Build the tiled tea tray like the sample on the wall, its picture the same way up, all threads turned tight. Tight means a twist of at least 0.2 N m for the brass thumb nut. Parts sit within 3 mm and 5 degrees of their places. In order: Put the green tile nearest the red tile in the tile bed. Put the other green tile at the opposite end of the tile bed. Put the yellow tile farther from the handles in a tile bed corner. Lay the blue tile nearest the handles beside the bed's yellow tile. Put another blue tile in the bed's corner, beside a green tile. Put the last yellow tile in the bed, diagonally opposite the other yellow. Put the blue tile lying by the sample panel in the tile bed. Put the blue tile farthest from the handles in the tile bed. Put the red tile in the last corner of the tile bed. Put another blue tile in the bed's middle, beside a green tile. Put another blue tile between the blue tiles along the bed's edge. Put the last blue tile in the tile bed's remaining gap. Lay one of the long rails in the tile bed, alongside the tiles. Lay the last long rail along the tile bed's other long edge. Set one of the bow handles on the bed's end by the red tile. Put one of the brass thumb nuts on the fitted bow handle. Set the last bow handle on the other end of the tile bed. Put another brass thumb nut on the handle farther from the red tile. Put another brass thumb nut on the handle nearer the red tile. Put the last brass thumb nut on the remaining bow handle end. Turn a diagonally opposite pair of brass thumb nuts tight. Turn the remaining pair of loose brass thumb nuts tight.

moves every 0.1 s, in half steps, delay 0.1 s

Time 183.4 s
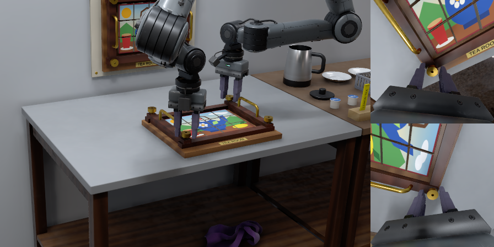C521 R545662720500600500411500546036e630599724 L510662640500600500600500490037e497574563

R500500500500384500500 L498500501500392500500
R500498500500384500500 L500500500500392500500e594510492
R500500500500382500500 L500500500500394500500
R500500500500382500500 L501500502498394501500e602506504
R500500500500384500500 L498498501498394501500
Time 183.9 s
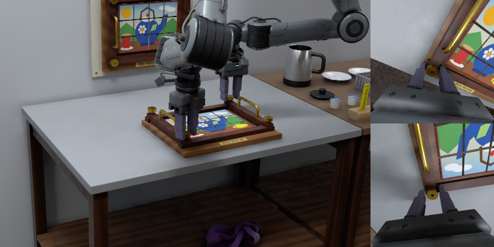C521 R545662720500600500420500440036e634598720 L510662640501600500560499580037e521577561

R499500503500384500500 L499498503501394502500e590496512
R500500500500382500500 L498500501501394502500
R499500498500384500500 L497500499498394501500
R500500500500384500500 L498498501498394501500
R500500500500382500500 L499498503500394500500
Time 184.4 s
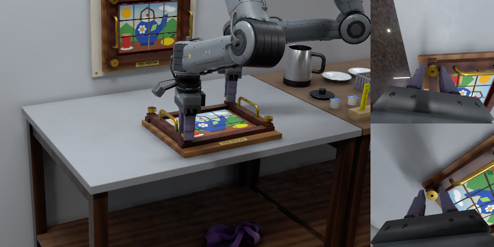C521 R545662720500600500519500402036e635598715 L510662640500600500462500593037e547576565

R499500498500382500500 L498498501501394502500
R500500500500382500500 L500500500501394502500
R498500501500384500500 L497500499500394500500
R500500500500384500500 L497500499500394500500
R501500502502382499500 L501500502498394501500
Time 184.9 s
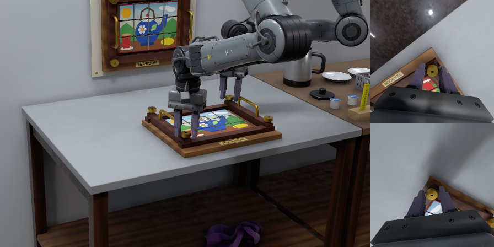C521 R545662720500600500597500474036e632598710 L510662640500600500401500516037e561575572

R500500500502382499500 L499500498498398501500e525502527
R497500499500386500500 L496500498500406500500
R501500502500402500500 L501500502500430500500
R500500500500424500464 L500500500500456500464
R498500497499458498500 L498500497498480501500
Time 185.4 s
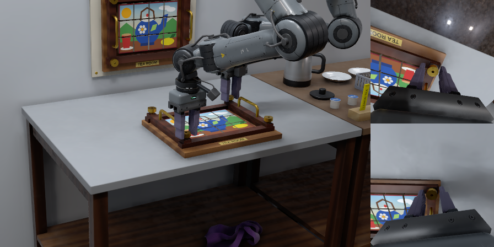C521 R546662720500600500569500572036e627600708 L510662640500600500426500433037e570575581

R499500498499486498500 L500500500500494500500
L499500498500500500500
hold
hold
hold
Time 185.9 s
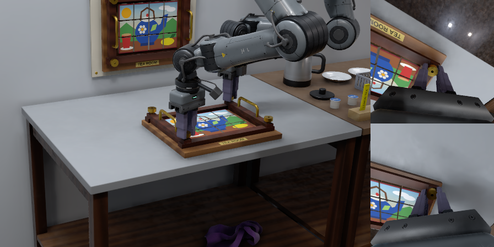C521 R545662720500600500554500584025e624600706 L510662640500600500433500426025e570575582

hold
R500500500500530500500 L501500502500516500500
R500500500500562500500 L501500502500536500500
R500500500500588500500 L501500502500562500500
R500500500500608500500 L501500502500588500500
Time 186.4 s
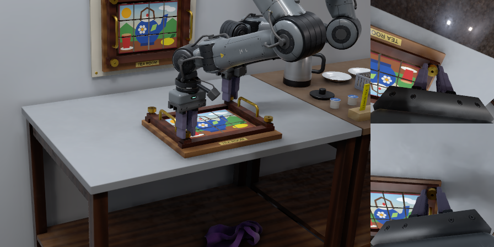C521 R545662720500600500572500570024e626600706 L510662640500600500424500435025e569575580

R500500500500616500500 L500500500500602500500
R501500502500616500500 L500500500500606500500
R501500502500616500500 L500500500500606500500
R501500502500618500500 L500500500500606500500
R503500501500618500500 L500500500500608500500
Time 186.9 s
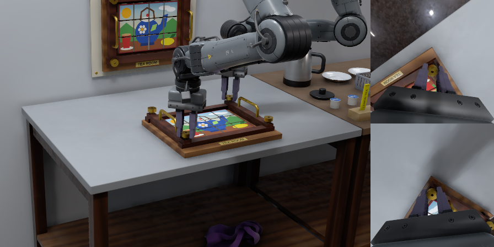C521 R545662720500600500596500470024e632598710 L510662640500600500403500523025e559575571

R503500501500616500500 L500500500500608500500
R503500501500616500500 L500500500500606500500e439506474
R503500501500618500500 L500500500500606500500e433506475
R503500501500618500500 L500500500500608500500e425506478
R503500501500616500500 L500500500500608500500e416506479
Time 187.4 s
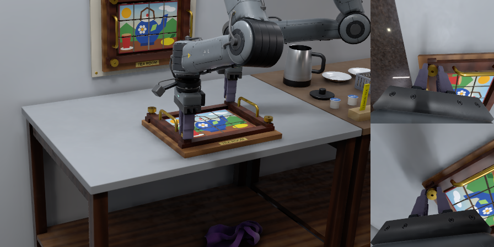C521 R545662720500600500504500400024e635597715 L510662640500600500480500598025e544576564

R503500501500616500500 L501500502500608500500e405504480
R502500499500618500500 L501500502500606500500
R503500498500618500500 L501500502500606500500e393494492
R503500498498616501500 L501500502502606499500
R503500498498616501500 L501500502502606499500e402488505
